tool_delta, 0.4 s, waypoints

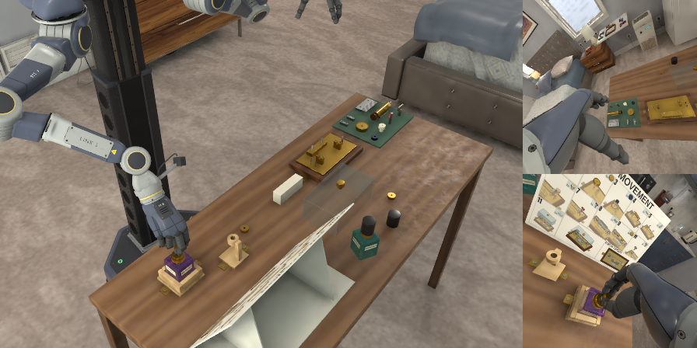R -206 962 837, 0 100 0, 65 0 -76, 6, tips 15 36 124, 24 56 125, 6 58 125, -10 43 56, -22 42 51. L 174 666 1501, 0 100 0, -97 0 26, 96, tips 15 12 123, 21 -106 124, 4 -106 125, -13 -107 122, -28 -104 102. Base. Camera 1091, 0 66 75, 100 0 0

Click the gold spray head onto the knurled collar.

R500500504499500500494t502523492i498490497m499489496r500500500l500500500 L500500500500500500500
